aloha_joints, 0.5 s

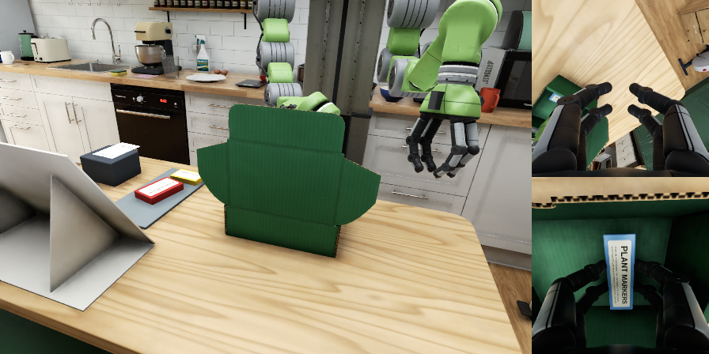R joints -28 21 23 60 132 131 68, 526 44 884, -1 0 -100, -4 100 0, 33, tips 19 -24 146, 18 25 146, -18 25 146, -18 -24 146. L joints 11 -14 88 48 125 145 -22, 536 278 1068, 21 0 -98, 68 72 14, 23, tips 18 20 146, 18 -20 147, -18 -20 147, -18 20 147. Torso joints 767. Base. Camera 1168 159 1309, -85 -29 -44, -33 94 3
[0.195, -0.237, 1.542, 0.843, 2.182, 2.523, -0.381, 0.18, 0.018, 0.020, 0.146, 0.018, -0.020, 0.147, -0.018, -0.020, 0.147, -0.018, 0.020, 0.147, -0.496, 0.359, 0.409, 1.044, 2.305, 2.294, 1.189, 0.27, 0.019, -0.024, 0.146, 0.018, 0.025, 0.146, -0.018, 0.025, 0.146, -0.018, -0.024, 0.146, 0.767, 0.000, 0.000, 0.000]

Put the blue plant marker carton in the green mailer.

[0.196, -0.237, 1.542, 0.842, 2.182, 2.523, -0.381, 0.19, 0.018, 0.020, 0.146, 0.018, -0.020, 0.147, -0.018, -0.020, 0.147, -0.018, 0.020, 0.147, -0.496, 0.359, 0.392, 1.049, 2.328, 2.261, 1.210, 0.28, 0.019, -0.026, 0.146, 0.018, 0.026, 0.146, -0.018, 0.026, 0.146, -0.018, -0.026, 0.146, 0.767, 0.000, 0.000, 0.000]
